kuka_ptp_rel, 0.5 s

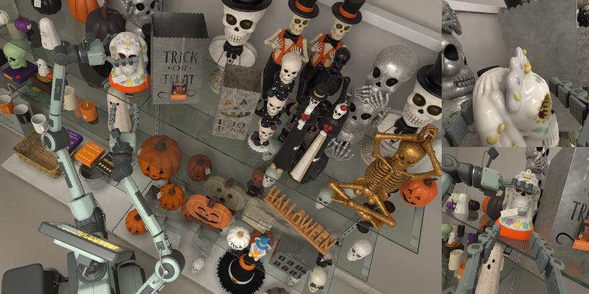R joints 131 -15 -55 76 -119 37 57, 267 412 1453, 19 97 14, 98 -19 0, 58. L joints 22 130 34 46 -55 73 -16, 334 595 1568, 100 5 0, 5 -100 -1, 114. Torso joints 273. Camera 193 -443 2412, 30 52 -80, 94 -30 16

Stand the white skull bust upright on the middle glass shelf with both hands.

L: PTP_REL {A1 0.05, A2 -0.06, A3 -0.02, A4 0.03, A5 0.03, A6 -0.04, A7 0.00}
L: GRIP(89.7)
